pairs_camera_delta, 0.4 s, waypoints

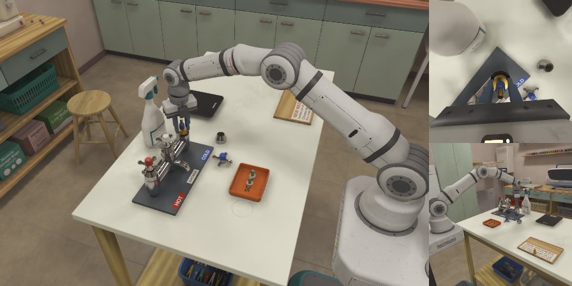R -117 -54 1247, 2 75 66, 91 -28 30, 30. Base. Camera 900, -1 -75 -66

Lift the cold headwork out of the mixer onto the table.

position x=+0 y=+0 z=+0 rotation rx=+0.0 ry=+2.0 rz=+2.1 grip=+13 | base forward=+0 left=+0 turn_left=+0.1
